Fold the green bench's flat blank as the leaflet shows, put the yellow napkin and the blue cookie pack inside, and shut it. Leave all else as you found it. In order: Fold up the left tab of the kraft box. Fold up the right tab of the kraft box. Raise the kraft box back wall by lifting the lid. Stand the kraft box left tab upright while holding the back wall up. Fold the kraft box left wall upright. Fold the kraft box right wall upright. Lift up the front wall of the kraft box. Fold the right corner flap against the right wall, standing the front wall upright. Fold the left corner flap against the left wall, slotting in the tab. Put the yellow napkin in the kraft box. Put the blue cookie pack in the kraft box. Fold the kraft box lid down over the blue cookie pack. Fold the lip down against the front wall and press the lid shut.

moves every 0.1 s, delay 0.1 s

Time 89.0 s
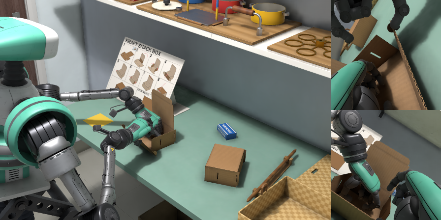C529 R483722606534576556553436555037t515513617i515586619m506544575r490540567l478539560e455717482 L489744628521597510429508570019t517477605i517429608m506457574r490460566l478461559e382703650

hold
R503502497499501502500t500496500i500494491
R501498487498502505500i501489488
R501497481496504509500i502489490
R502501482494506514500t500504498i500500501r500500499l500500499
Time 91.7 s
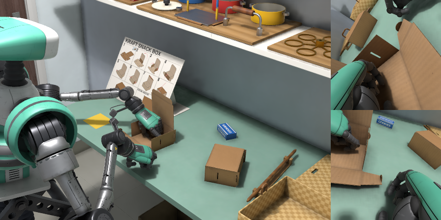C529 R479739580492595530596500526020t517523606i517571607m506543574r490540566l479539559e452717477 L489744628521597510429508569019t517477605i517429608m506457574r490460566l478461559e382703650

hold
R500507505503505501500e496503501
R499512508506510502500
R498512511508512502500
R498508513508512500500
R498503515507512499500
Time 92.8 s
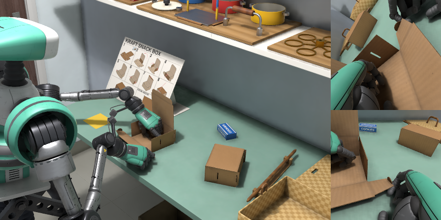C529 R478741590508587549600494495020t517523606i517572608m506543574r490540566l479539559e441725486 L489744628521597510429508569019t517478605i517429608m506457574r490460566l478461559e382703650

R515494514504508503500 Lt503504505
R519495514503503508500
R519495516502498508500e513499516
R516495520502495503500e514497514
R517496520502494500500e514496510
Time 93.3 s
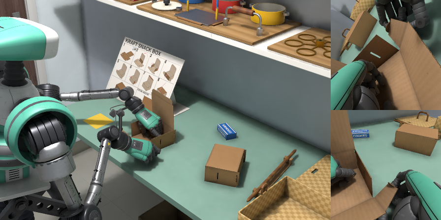C529 R485738597510583554599500483020t517523606i517571607m506543574r490540566l479539559e441728496 L489744628521597510429508569019t517477605i517429608m506457574r490460566l478461559e382703650

R518496518503494500500
R515497515502496500500
R509498513
R503500511 Lt504504506
R500500510
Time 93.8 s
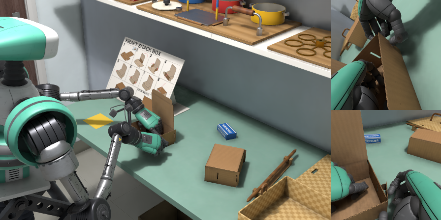C529 R491736605506582558600500491020t516522606i517571607m506543574r490540566l479539559e446726501 L489744628521597510428508569019t516477605i517429608m506457574r490460566l478461559e382703650

R498501509
R498502509t503500501
Rt504500501
R501502505i500499501
Rt504500501
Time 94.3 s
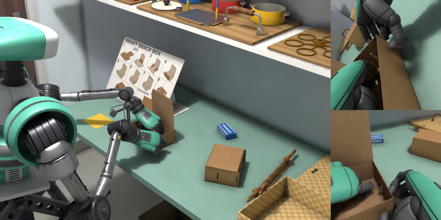C529 R490736607506582558600500491021t515522606i517572607m506543575r490540566l479539559e445727504 L489744628521597510429508570020t516478605i517429608m506457574r490460566l478461559e382703650

hold
Rt504501500i500498500
R502500501t504502500 Lt505504505
R503498494
R503486490499499500500t504502500 L499513501
R503469492t502502499e511496502 L499504501
R502465500498495499500t499501500i500501500 L499489500
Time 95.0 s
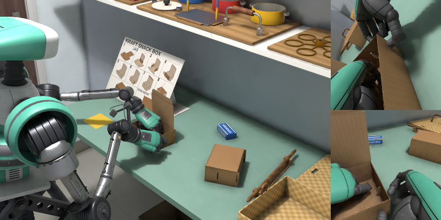C529 R490733605506581558600499491020t519522607i517571608m506544575r490540566l479539559e446727502 L489744629521597510429508569019t517477605i517429608m506457574r490460566l478461559e382703650

R501477508496488497500t497500500 L499472500
R499490512495483495500 L498457501498499499500t500501500e500485511
R499496513494481494500 L495452501498496500500t497497497
R499498513495481494500 L492462502496492501500t496497496
R500498513495481494500 L489479505492488502500
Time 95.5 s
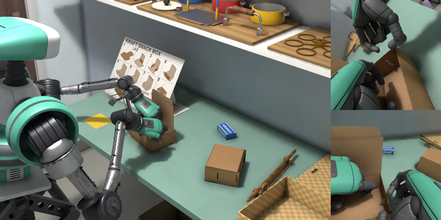C529 R490723609499585552599494512020t517523607i517572608m506544575r490540566l479539559e454723505 L488729629520598508427509568022t520480609i517429608m506457574r490460566l478461559e382699654

R500499513495482494500 L486494507490485502500
R500500514495482494500 L485499508489483502500
R499505511496486495500 L485499507490483502500
R500511506498492497500 L485499507490483503500
R500515502 L485499507490483503500
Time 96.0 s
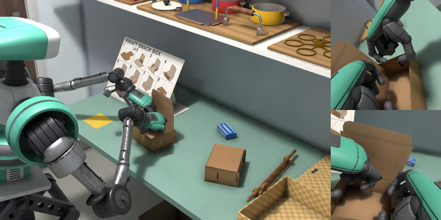C529 R490723615493590543590487542020t517523607i517572608m506544575r490540566l479539559e461719506 L482723632516599498412516545020t517478606i517429608m506457574r490460566l478461559e373699657

R501515501500499500500 L485499507490483503500
R501510501 L485499507490484502500
R501510501 L485500508490484502500
Rt498499501 L486501508490483502500
L486500508490483503500
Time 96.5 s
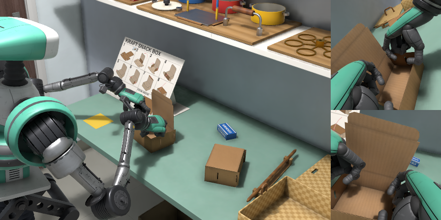C529 R490727615493590543588486545019t518523605i517572608m506544575r490540566l479539559e461719505 L474722634515598485403517515020t517478606i517429608m506457574r490460566l478461559e363701658

Rt497498502 L486501505490483502500
L486502502491483500500
L486504499492482499500
L487505496493482498500
Rt497499502 L488506494494481497500
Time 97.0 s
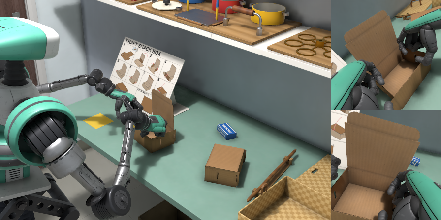C529 R491727615492590542588486545020t518523605i517572608m506544575r490540566l479539559e461719505 L466723636520595474403515482020t517478606i517429608m506457574r490460566l478461559e352702657

Rt496498503 L487506494494481497500
L487505494494482497500
L488505494494482497500
L488506493494481497500
Rt496498502 L488505493494481497500
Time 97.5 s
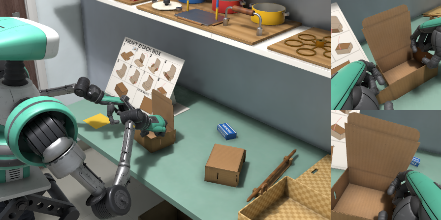C529 R491726615492590542588487545020t517522606i517572608m506544575r490540566l479539559e461719505 L460725633533590473415517451020t517478606i517429608m506457574r490460566l478461559e342707652

L488508493494482498500
L488513494494482498500e487513480
Rt495498502 L491523497495486498500
L496533500
L500531502
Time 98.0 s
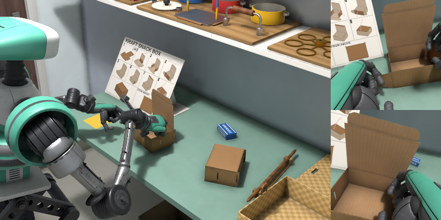C529 R491726615492590542588487545020t517522606i517572608m506544575r490540566l479539559e461719506 L454730629545586477435514426020t517478606i517429608m506457574r490460566l478461559e335714642

Rt495498503 L502518502
hold
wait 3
Rt495498502
L501499501
hold
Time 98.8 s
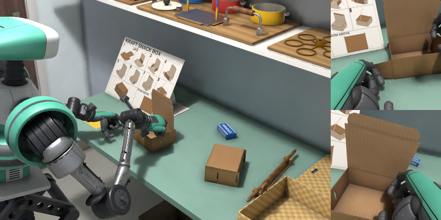C529 R491726615492590542588487545020t517523607i517572608m506544575r490540566l479539559e461719506 L453738630546586477436514425020t517478606i517429608m506457574r490460566l478461559e333715639

hold
hold
Rt495498501 L505500510500499500500
L511500519
L519500519500499500500
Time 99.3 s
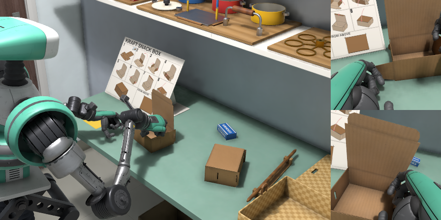C529 R491726615492590542588487545020t517523606i517572608m506544575r490540566l479539559e461719506 L454738632546586477436514424020t517478606i517429608m506457574r490460566l478461559e333715639

L524501512
L524501505
L522501500i500499500
R501510500 L516500497
Rt496497502 L512500496
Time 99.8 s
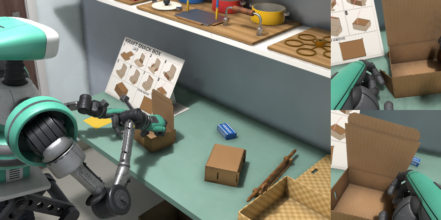C529 R491726616492590542588487545020t517523606i517572608m506544575r490540566l479539559e461719506 L465738636546586477437514424020t517478606i517429608m506457574r490460566l478461559e343717640

L509500497
L508501497
L505501498
hold
hold
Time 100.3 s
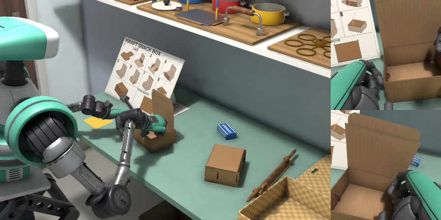C529 R491726616492590542588487545020t517522606i517572608m506544575r490540566l479539559e461719506 L468738635546586478437514424020t517478606i517429607m506457574r490460566l478461559e348719638

L493494503e493494507
R500509500 L485486508
R499501499e502499497 L478473512501501502500
R499491498 L476464513502503503500
R503478494499499497500t496499502 L476465515506506507500
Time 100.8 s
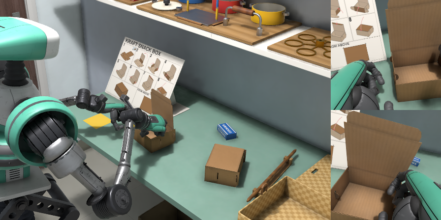C529 R490726615492591542588487545022t515521607i517572608m506544575r490540566l479539559e461718506 L462730638545586478436514424020t517478606i517428607m506457574r490460566l478461559e343716642

R509468489498497495500t501501500 L477473518509509511500
R519471481495494492500t503502499 L478479520511510513500
R527480477492492490500 L479482521511510513500
R532486474491490489500t502501499 L481485519510509511500
R533487474491490489500t501501499 L484488516508508510500
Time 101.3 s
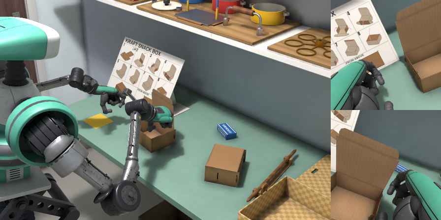C529 R499714607500594533582481554021t516522607i517572608m506544575r490540566l479539559e468713503 L450718648526596488423513437020t517478606i517428607m506457574r490460566l478461559e339702655

R532486474491490488500 L490493509505505506500
R531486475491491488500
R528488477492492490500
R524490481494493492500e509483484 L500500500
R514495489496496495500e506489489
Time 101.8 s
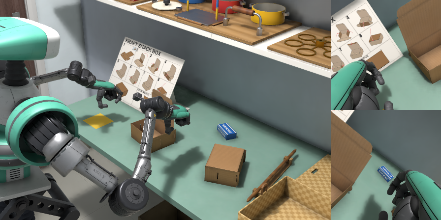C529 R515707594514597520568476569020t516523606i517572608m506544575r490540566l479539559e475703493 L446716651519598492419511443020t517478606i517428607m506457574r490460566l478461559e337696658

R505498496
R500500500
hold
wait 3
R498500499 L499500499
hold
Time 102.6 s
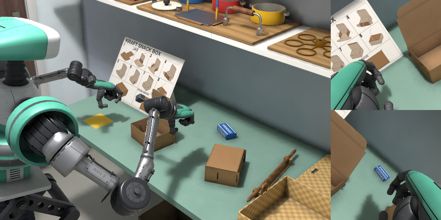C529 R517707592516597518566476571020t516523606i517572608m506544575r490540566l479539559e477700490 L446716651519598492419511443020t517478606i517428607m506457574r490460566l478461559e337696658

R498499499
hold
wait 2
Lt500500502i499499503
Lt501506510i498491512
Lt503518517i498479517
